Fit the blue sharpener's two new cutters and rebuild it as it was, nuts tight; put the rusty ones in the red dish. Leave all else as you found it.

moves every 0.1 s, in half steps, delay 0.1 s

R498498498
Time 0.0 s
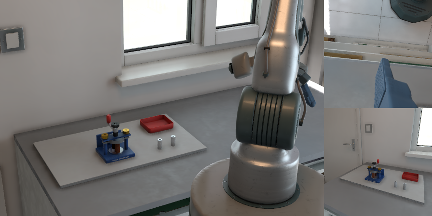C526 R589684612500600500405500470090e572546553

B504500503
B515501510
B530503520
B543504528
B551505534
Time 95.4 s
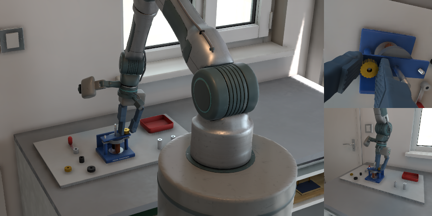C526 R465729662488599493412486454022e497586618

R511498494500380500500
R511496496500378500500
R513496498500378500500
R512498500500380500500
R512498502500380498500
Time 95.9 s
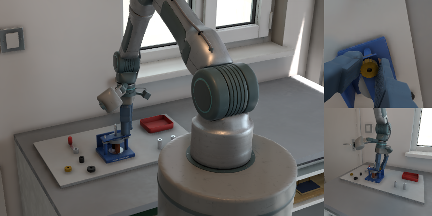C526 R468729661500599486501486401022e495588618

R511496506500378498500
R509496508500378500500
R506496509500380500500
R505496507500398500500
R502496502500442500500
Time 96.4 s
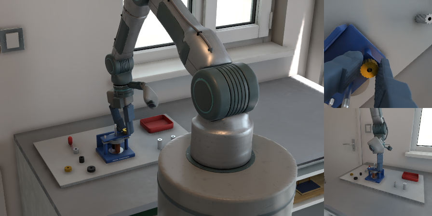C526 R470729663513599494589486456022e491588616

hold
R500498498
hold
R500498498500500500510
R503498496
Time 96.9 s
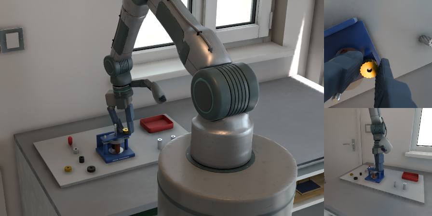C526 R471729664514599497597486480022e491587616

R503498494500518500500
R500496490500562500500
R499496485500602500500
R495498485500618500500
R490498488500620500500
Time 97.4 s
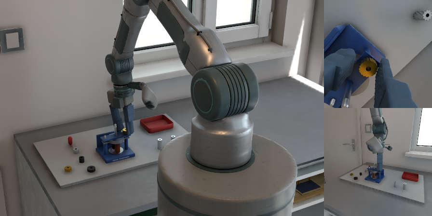C526 R470729662511599491574486435032e492588616

R487498491500620502500
R485498493500620502500
R486498497500620502500
R485496501500618502500
R487496504500618502500
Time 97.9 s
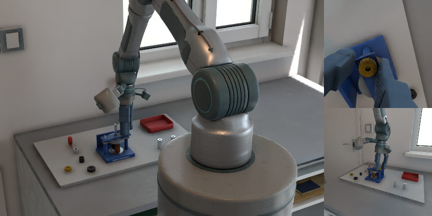C526 R467729660497599486475486404032e495588618

R488498508502618502500
R490498510502620502500
R491496513502620502500
R495496513500618500500
R500498512500616500500
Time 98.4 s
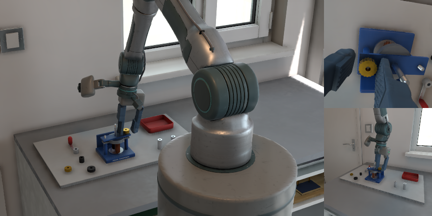C526 R464729663486599497403486480032e497585618

R504498513502612500500
R506496511502608500500
R506496509502602500500
R509498508502596500500
R509498506502592500500
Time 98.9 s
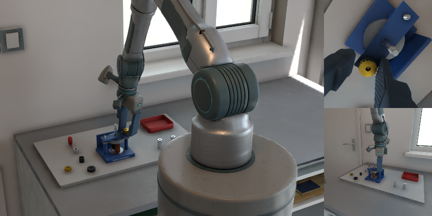C526 R465729667490599509430486570032e496583616

R512498502500592500500
R512496500500588500480
R509496498500558498500
R503498494500518498500
R499498496500470500500
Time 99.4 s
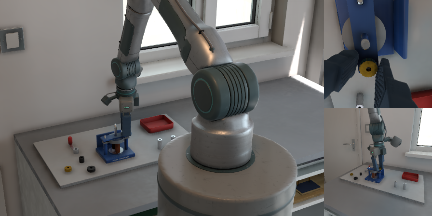C526 R467729667498599514489486598023e494583614

R495498495500432500500
R493498495500412500500
R493498493500406500500
R494498491500406500500
R496498491500402500500
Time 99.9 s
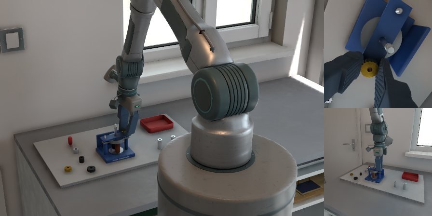C526 R465729666490599510431486571022e495583615

R496498489500396500500
R498498487500390500500
R501498486500384500500
R503498486500380500500
R507498487500380500500
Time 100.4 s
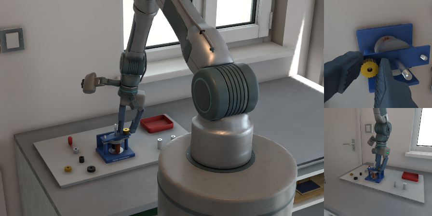C526 R464729663486599497403486480022e497584617

R508498489500382500500
R510498490500382500500
R512498492500380500500
R513498494500380498500
R513498498500380498500
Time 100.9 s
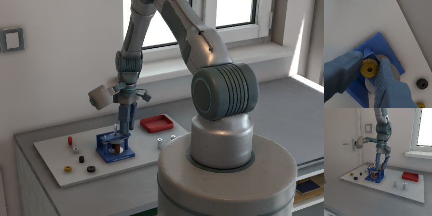C526 R467729661496599486474486405022e496587618

R512498500500380500500
R512498502500380500500
R511498504500380500500
R509498508500382498500
R506498509500382498500
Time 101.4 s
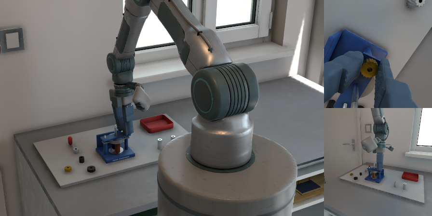C526 R470729662510599490574486434022e493588617

R505498507500406500510
R504498503500454500500
R503498494502514500500
R500498488502572500500
R497498485500608500500
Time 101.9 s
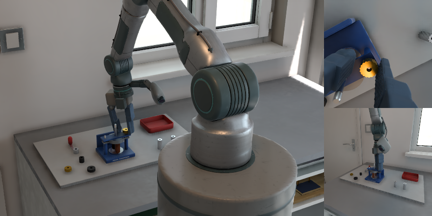C526 R471729663513599496594486468032e491587616

R492498486500620500500
R490498488500622500500
R488496489500620502500
R487496493500620502500
R486498499500620502500
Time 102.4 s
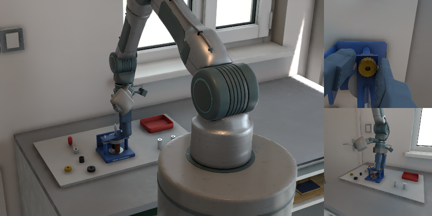C526 R468729660503599487514486402032e494588617

R485498503500618502500
R487498506500618502500
R488496508500620502500
R492496511502620502500
R493496513502618500500
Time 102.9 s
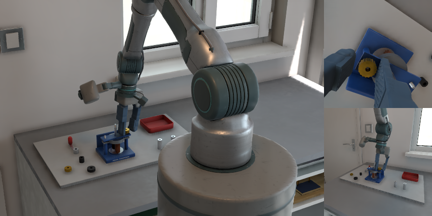C526 R464729662489599491418486444032e496586618

R496498511502618500500
R500498512502616500500
R504498513502612500500
R506496513502606500500
R508496510502600500500
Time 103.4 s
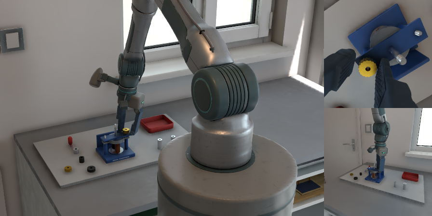C526 R464729666488599505411486544032e496584616

R509496508502594500500
R509498504502592500500
R512498500500592500500
R513498498500584500500
R508498500500552500500
